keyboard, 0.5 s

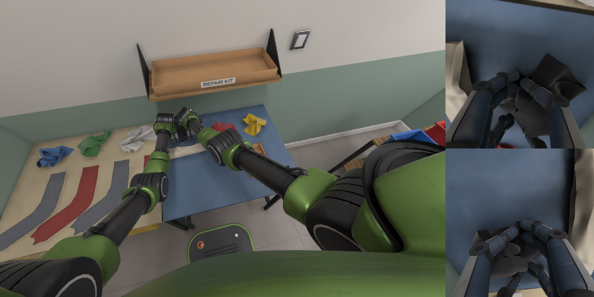R -196 807 602, 0 100 -2, 20 -2 -98, 4, tips 0 -11 145, 12 9 147, -12 10 147. L -287 807 576, 1 100 -2, -27 3 96, 2, tips 0 10 145, 12 -9 147, -12 -9 147. Base. Camera 1604, 0 85 52, 100 0 0

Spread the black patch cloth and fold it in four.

R> w1 x4 thumb 0 8 0 index 0 -6 -1 middle 0 -7 -1 L> x2 thumb 0 -7 -1 index 0 4 0 middle 0 6 0
